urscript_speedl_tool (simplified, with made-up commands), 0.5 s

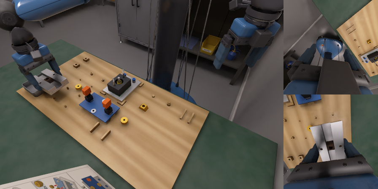R -340 401 426, 10 99 -7, -56 0 -83, 76. L 284 279 384, 0 100 0, -100 0 -10, 94. Base. Camera 481, 1 74 67, 100 -2 0

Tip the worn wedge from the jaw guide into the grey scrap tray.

right: speedl(in_tool([-0.015, 0.000, 0.020, 0.00, 0.44, 0.00]), a=5)
right: rq_move(76)
left: speedl(in_tool([0.000, 0.000, 0.000, 0.00, 0.00, 0.00]), a=5)
left: rq_move(0)
set_base([0.000, 0.000, 0.000])
